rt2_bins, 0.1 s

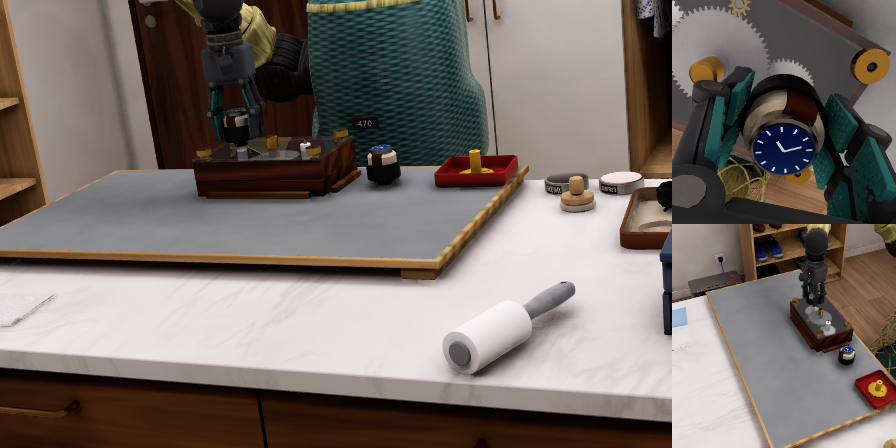R 682 -107 137, 1 0 -100, 0 -100 0, 56. Camera 2530 615 540, -91 -28 -29, -25 96 -13

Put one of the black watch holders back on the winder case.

0 128 128 127 128 128 128 82
